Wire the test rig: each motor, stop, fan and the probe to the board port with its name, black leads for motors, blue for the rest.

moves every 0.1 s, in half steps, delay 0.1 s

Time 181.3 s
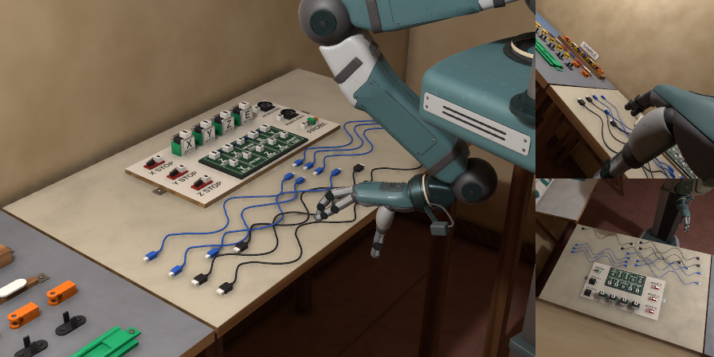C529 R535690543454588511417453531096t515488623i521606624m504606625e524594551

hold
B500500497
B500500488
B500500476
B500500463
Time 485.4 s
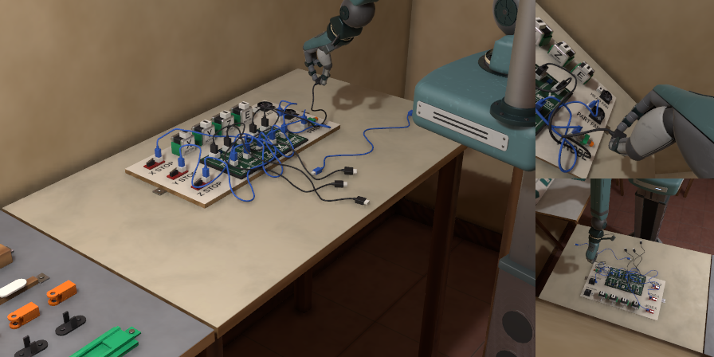C529 R528680702507599515431494572005t515532625i516559626m507544566e571553639

R392498515513466489500t501507499i501493498
R390498516513468489500t501508498i501491497
R390500516515468490500t501510497i502490497m500500499
R390506514515468490500t501511497i502489497m500500498
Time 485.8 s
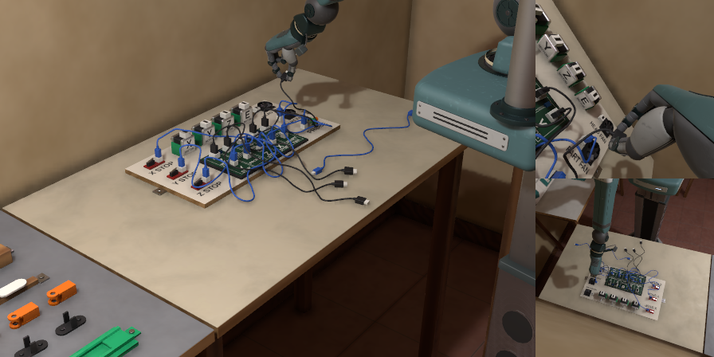C529 R507680706510596526415495553005t515531625i516559626m507545565e562561638

R403532512514472491500t501512496i502488496
R422558511510478494500t501513496i502487495
R453566507506488497500
R478554502
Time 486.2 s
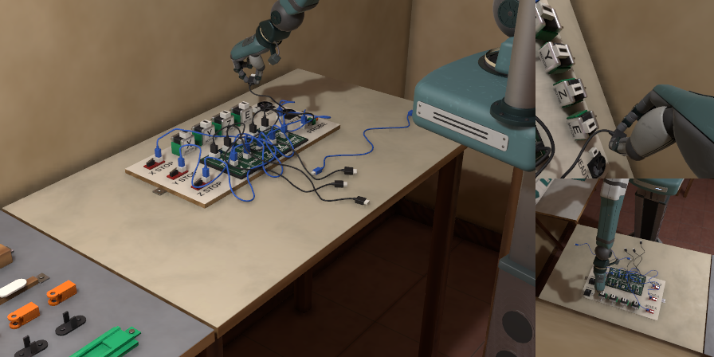C529 R487685709511593536406498535005t515532625i516558626m507545563e554575638

R496530498i502488496
R499512497502500501500t501510497i501491497
Rt501507498i500494498
R500500500m500500501
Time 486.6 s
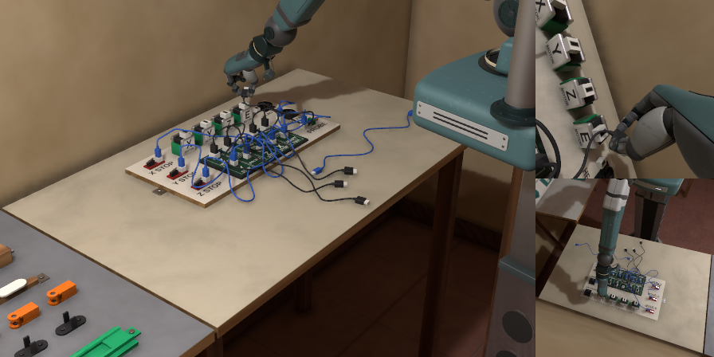C529 R484693710510592538405497532005t515532625i516559625m507545563e552582639

Ri501494498m499500502
Rt501507499
hold
R502498501
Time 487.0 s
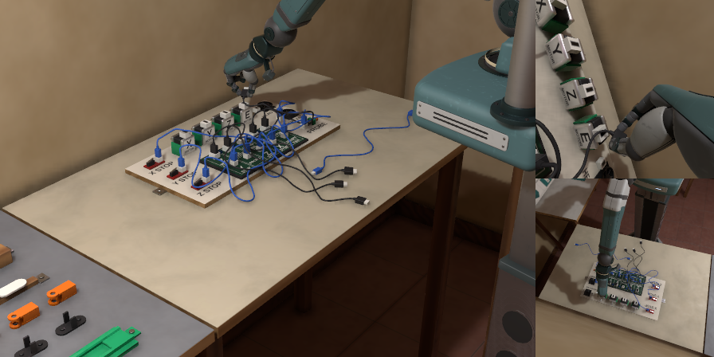C529 R484693710510592538405497532005t515531625i516559625m506545565e552582639

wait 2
R500500500
hold
R499506502
R502516505
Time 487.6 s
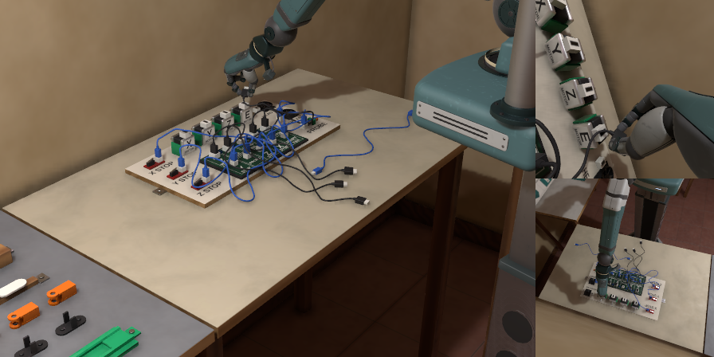C529 R485693710510592538405497532005t515532625i516559625m506545565e552582639

R502522508503498499500
R502522505508494498500
R501518503515486497500
R498514499521482495500
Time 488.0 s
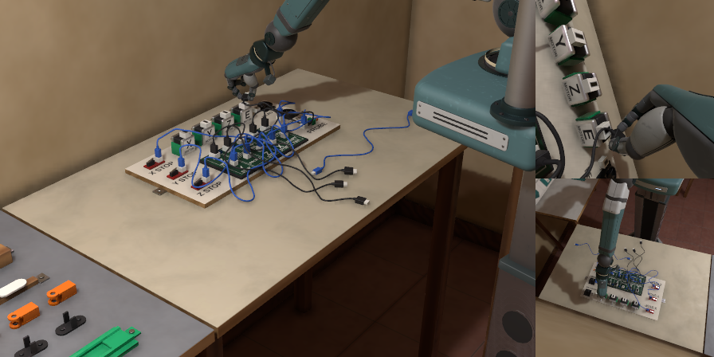C529 R485696711510591540405497531005t515532625i516559625m506545565e552586639

R499514497526478493500
R497512496528478494500t502508498i501492498
R499512497522482496500t502509497i501491497
R498514499t503511497i502490497m500500499
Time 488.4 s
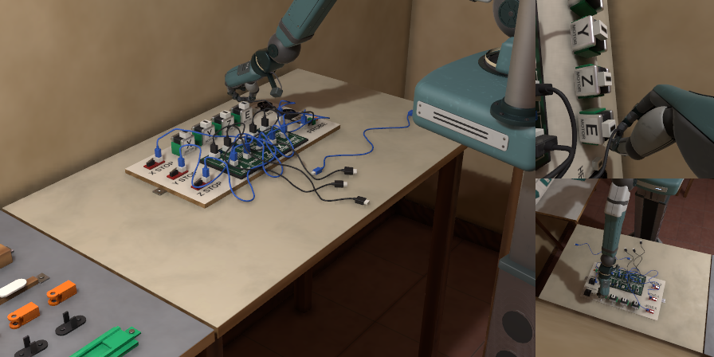C529 R484698712507582556401497516005t515532625i516559625m506545565e551588639

R498510499i502489497
Rt503513496i502488496m500500498
R500500500t502514496
R500488500
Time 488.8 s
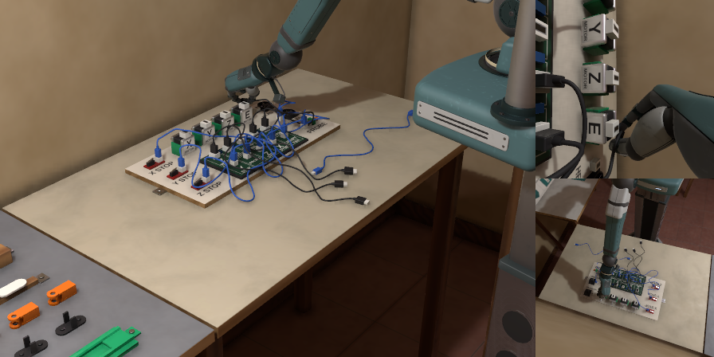C529 R484699712505579561401497512005t514531625i516558625m506545564e550589639

R502478496495504502500
R507468490486512509500t502512497i502490497
R509468487479520514500t501509498i501493498
R507474488475524516500t501508498i501495498m500500501
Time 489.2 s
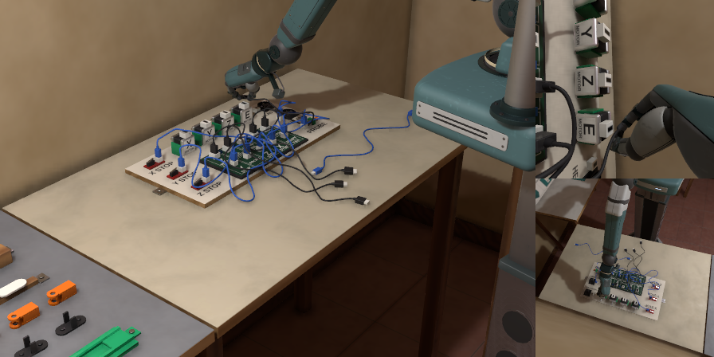C529 R485696710506582557401496516005t515531625i516558625m506545563e551585638

R502482492476526519500t501507498i500494498m500500502
R498488495478526520500
R497492496478526520500
R496496495478526520500
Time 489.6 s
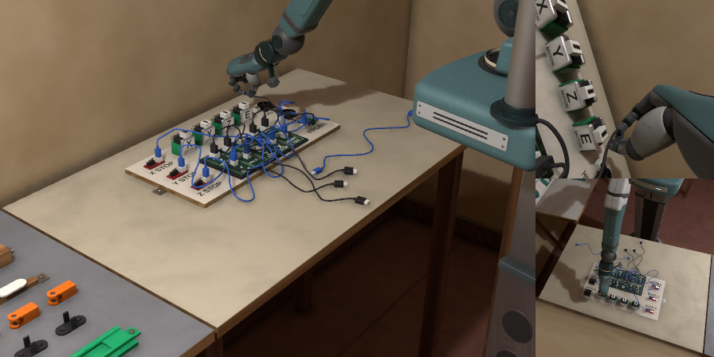C529 R485692708503591542407487534005t515531625i516559625m506545564e552580638

R496496495479526523500
R496498495481526524500
R497500494482524522500
R497502494484522521500
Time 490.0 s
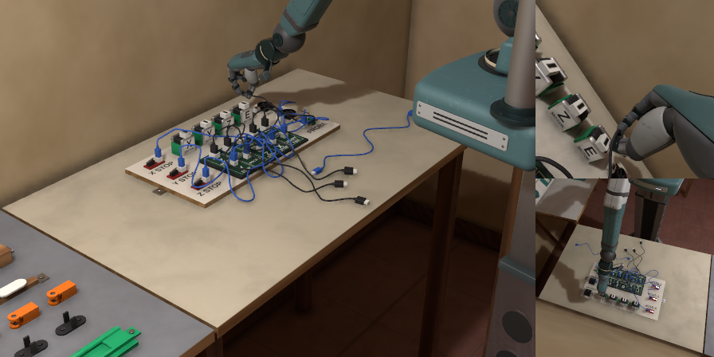C529 R484691706495596529418480553005t515532625i516559626m506545565e552579638

R497500496489516517500
hold
hold
R500500500
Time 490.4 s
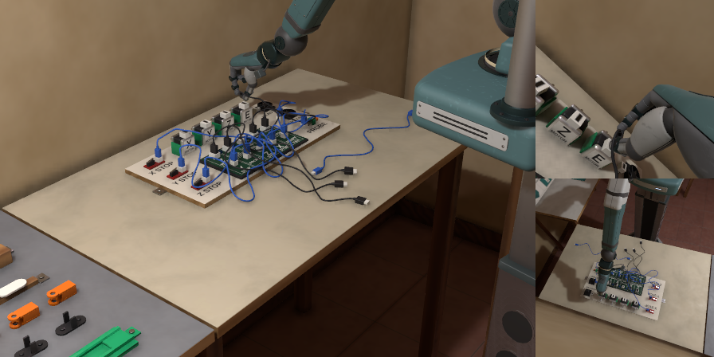C529 R483692705487597521427476564005t515532625i516559626m506545565e552579638

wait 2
R504502502
R507504504500502500500t501508498i501493498
R503508499500500500500
R493510492
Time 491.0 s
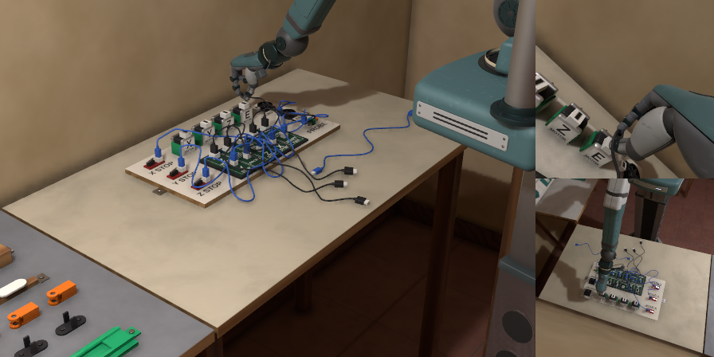C529 R484692706487597522427476564005t515532625i516559626m506545565e553579638

R486512488500498500500
R486512488500498500500
R497508489
R507504490
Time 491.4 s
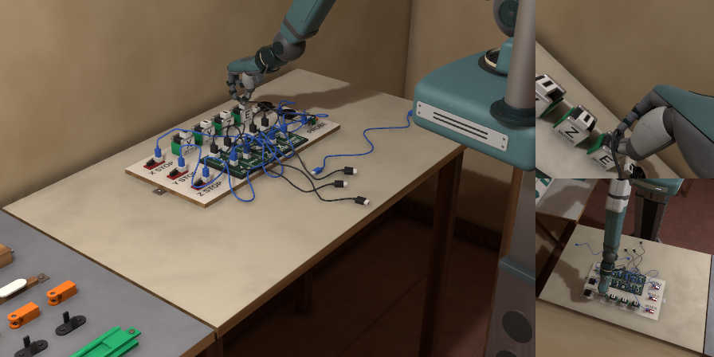C529 R481694703487597521426476563005t514532625i516559626m506545565e551581638

R504502497
R494502506
R498502504
R508500498
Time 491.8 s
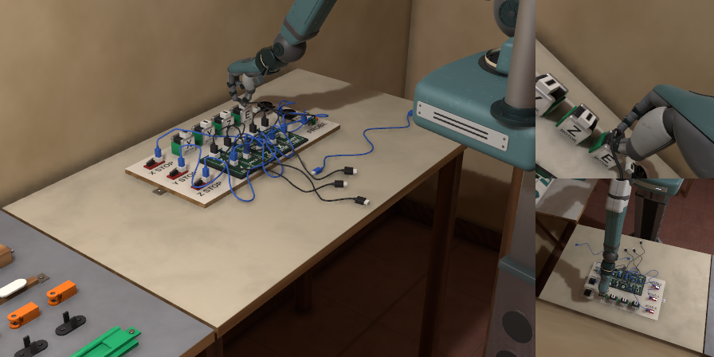C529 R482695703487597521426476563005t514532624i516559626m506545565e551582638

R504500500
R496500507
R500502504
R508500498
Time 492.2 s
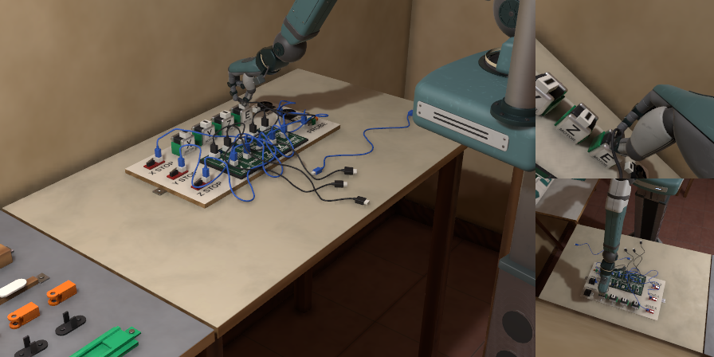C529 R482695704487597522426476563005t514532624i516559626m506545565e551582638

R504500500
R496502507
R500502504i501492498
R508502498t501509498i501491498
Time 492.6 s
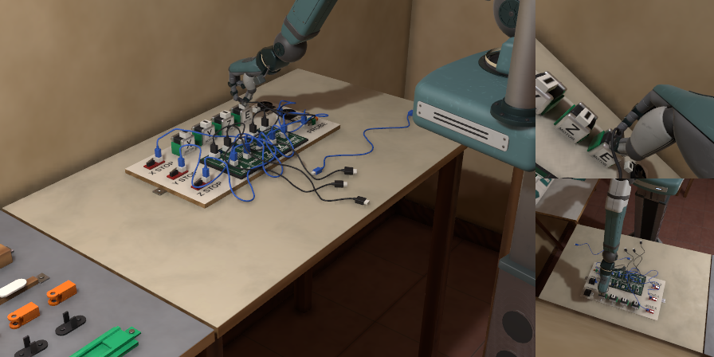C529 R482695704487597522426476563005t515532625i516559626m506545565e551582638

R507502499t501511497i502490497m500500499
R503504504498502499500t501512497i502488496
R502502510496502495500t502513496i502486495m500500498
R503500511490502493500t502515496i502485495
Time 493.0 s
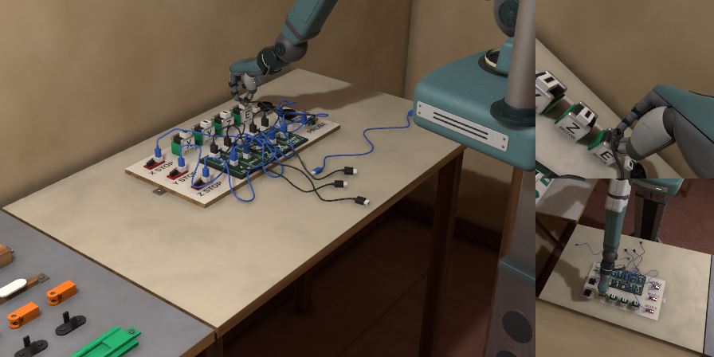C529 R483695704487597521427477564004t515532624i516559626m506545564e552581638

R507498513490502490500
R506498514490502490500t501516495
R508500515488502489500
R508502515488502489500
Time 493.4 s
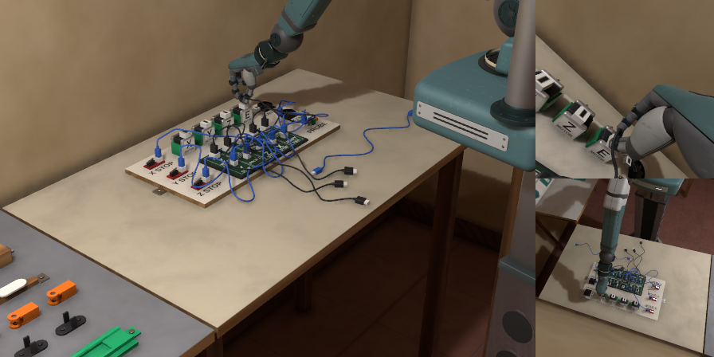C529 R483694705494599514426486566004t516533625i516559626m506545563e552581639

R508504515489500487500
R507504513490498488500
R509506509500490487500
R508506506508484489500
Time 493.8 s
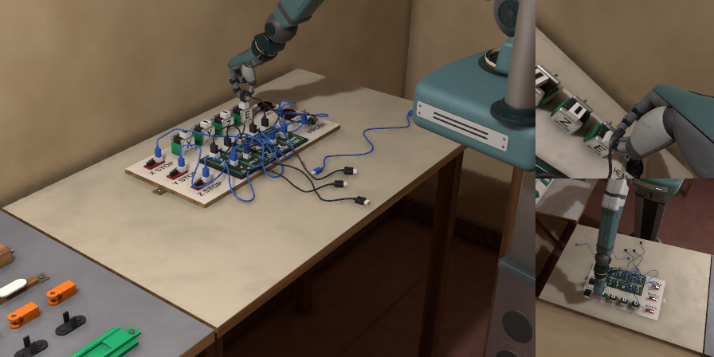C529 R484694707502600508425496566004t516533625i516559626m506545563e553583639

R506506506505494496500
R503508506494510503500
R500510504494508503500
R499510502500498500500
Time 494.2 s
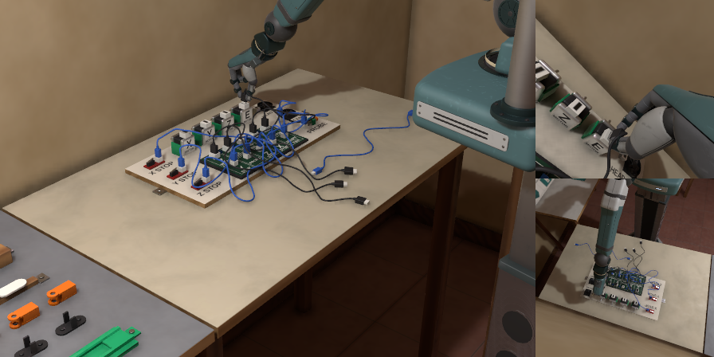C529 R485694708503600508424497565004t516533625i516559626m506545563e553583640

R500510500
R500510500501498498500
R501510503
hold
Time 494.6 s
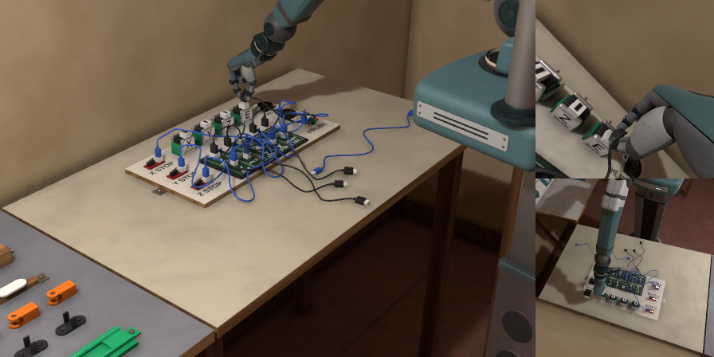C529 R484694708504599509423497564004t516533625i516559626m506545563e552584640

R501510503501498498500t501520493i503481492
R500510500504494497500t503532486i506469484m500500501
R500510500505490496500t505542477i508460475
R498512499506488494500
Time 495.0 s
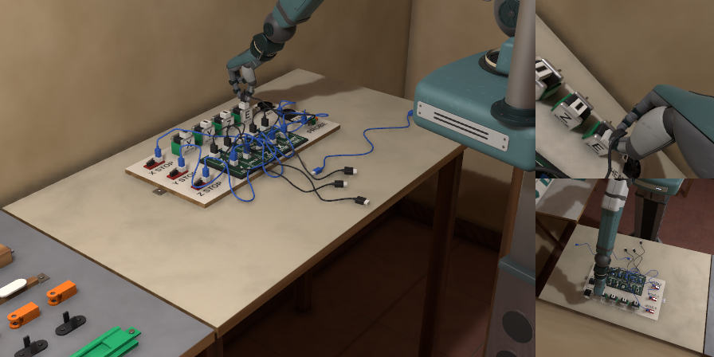C529 R484694708504599511421497562003t516533625i516558625m506545563e552584640

R500514500505490496500i509460475
R501516503500502500500m500500499
R503518504493510505500t505542477
R502520501497504501500
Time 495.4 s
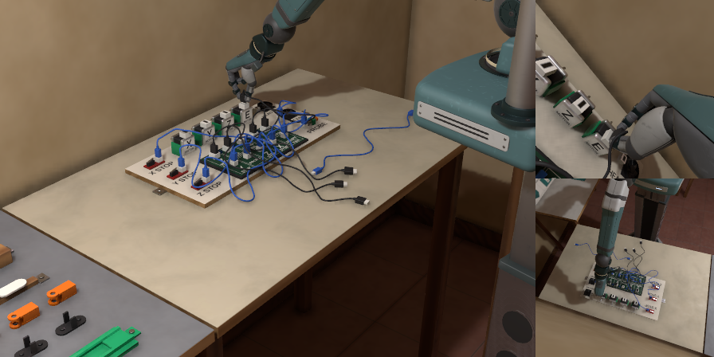C529 R484694708505599513420497560003t516534624i516558625m506545563e552584639

R500522500505492496500
R500520500505492496500
R502520501500500500500
R504520502497504501500
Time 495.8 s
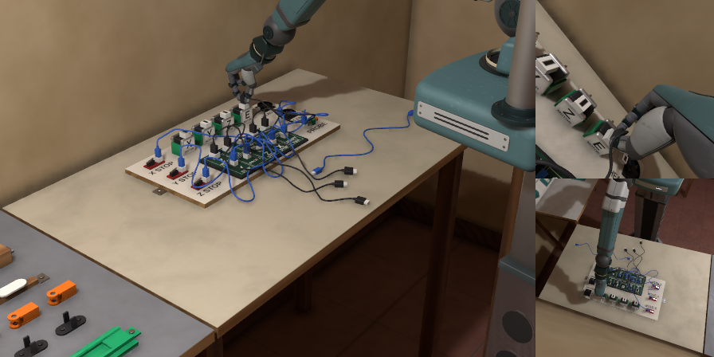C529 R484695708506599514419497558003t516534624i516559625m506545563e552585640

hold
R502520501
R503520499498500499500
R502518501497502501500t505541478
R502512501494510503500t503531486i506469484m500500502
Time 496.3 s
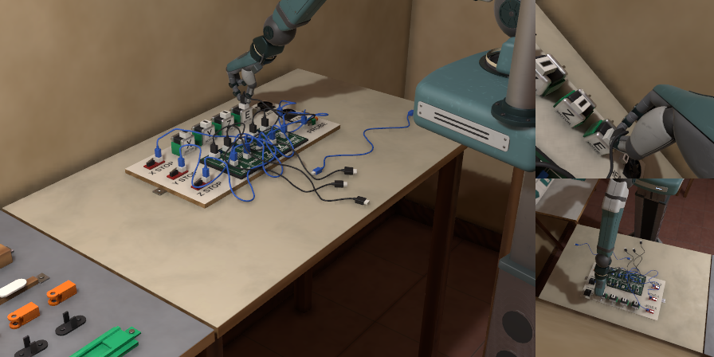C529 R484696708505599513420496560002t516534624i516559625m506545563e552586640

R503506504489518508500t501511496i502490496m500499507
R501500503490514506500t500495500i500506500
R501492503t500493500i499509500m500499509
R499478502t500492501i498509500
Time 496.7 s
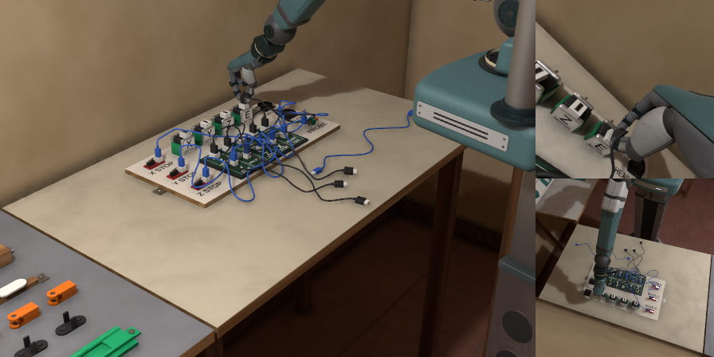C529 R484695708502600507425497567004t515533624i516560625m506544568e552585640

R501460498i499506500
R506442492t501495500i500501500
R516432483t501498500i500499500
R535440460499502502500
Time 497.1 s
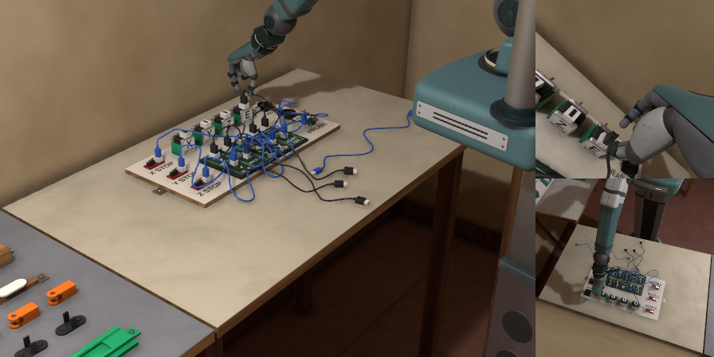C529 R485688707502600507426497567015t515525625i515568625m506543574e553579639

R555458434497502501500t500502500
R566478418497502501500
R571492413496502500500
R572500411
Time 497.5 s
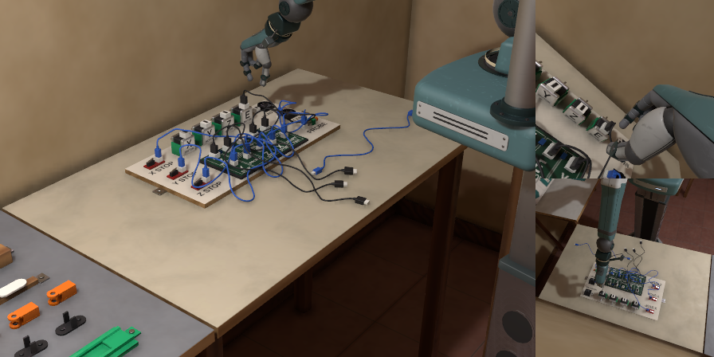C529 R494679696501600506427497568015t515526625i515567625m506543574e558561634

R571500413496502500500
R574502412
R574502412497502501500
R572504411
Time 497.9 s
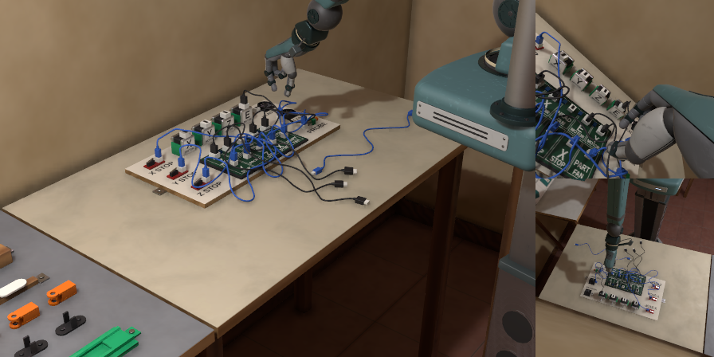C529 R509679678500600504427497569014t515526624i515567625m506543574e562549628

R570510415496502500500
R566532419
R559556427
R547578441498500499500
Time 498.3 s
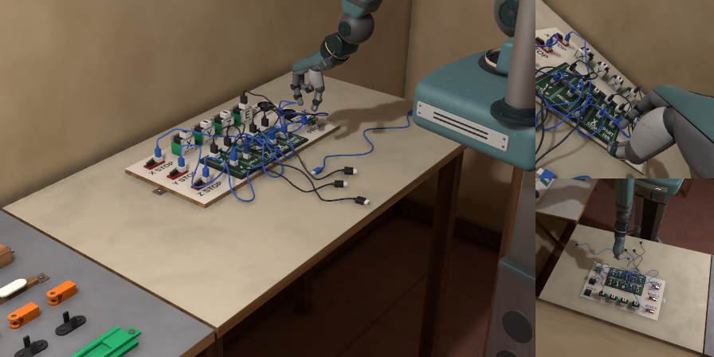C529 R524681661500600502428498570014t515526624i515567625m506543574e564545625

R538590454
R528586465498500499500
R520568475
R512538486
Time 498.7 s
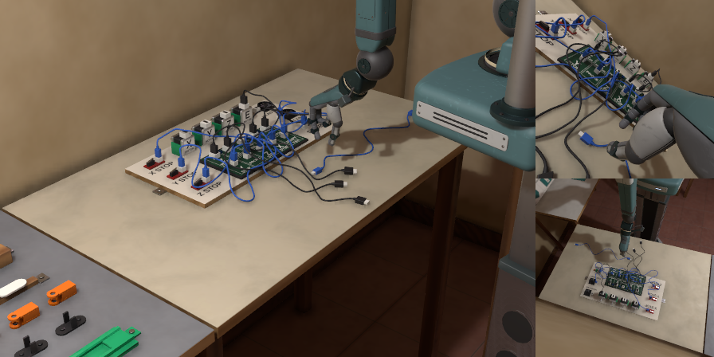C529 R532698651500600501428499569014t515526625i515567625m506543574e557557631

R505514496
hold
hold
hold
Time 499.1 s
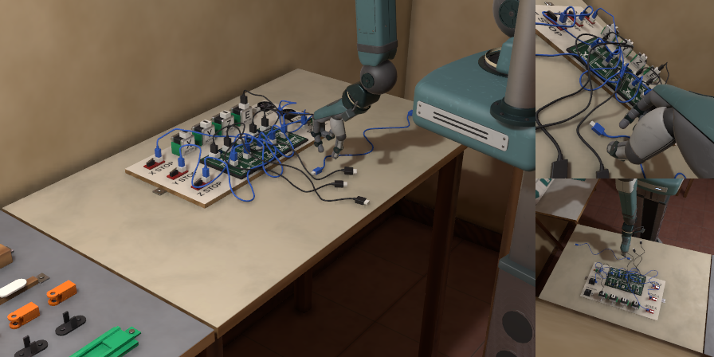C529 R533703649500600501428499569014t515526625i515567625m506543574e555562633

hold
R498500499
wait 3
R492504498499500502500t500503499i500497499
R484510496499498502500t501511497i502489497m500500498
R478518495t500505499i501495499m500501500
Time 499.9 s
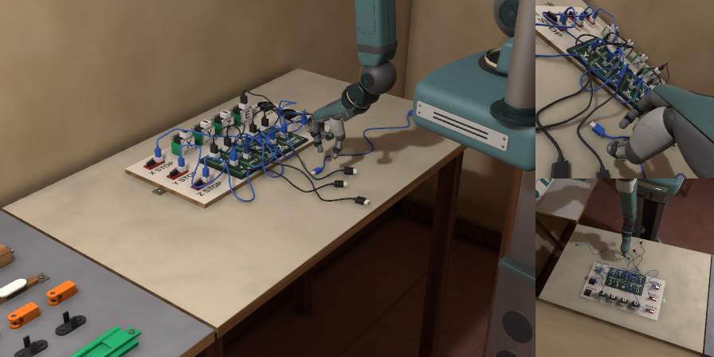C529 R533703649499600501428499569013t515527624i515567625m506543574e555563632

R478522495497496501500t501512497i502489497m500500498
R484526496t501517494i502484494m500500497
R493528496t499500500i499501500m500500501
R496528498t499490503i498510503
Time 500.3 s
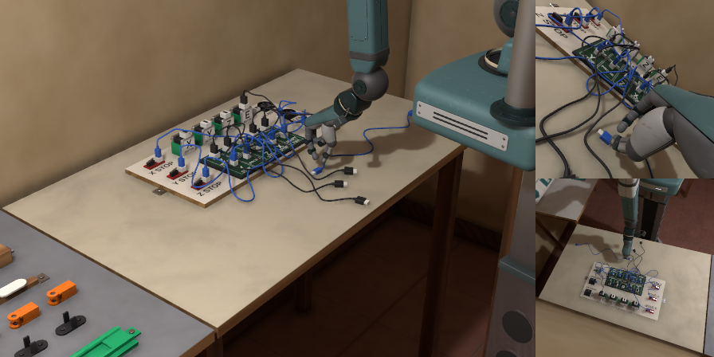C529 R528707648499600500427500568000t516539621i517554622m506543572e552567632

R498526499m500500502
R500520500i499507502m500500502
R502512501m500500501
hold
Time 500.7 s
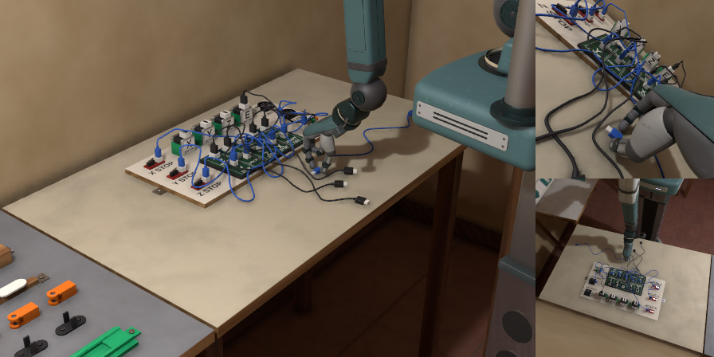C529 R528713647499600500427499568008t515531624i515563625m506544574e550572633

R500502500
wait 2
Rt500499501
Ri500501501
Rt500504501i500497501
Rt500505500i500496500
Rt500506500i500494500
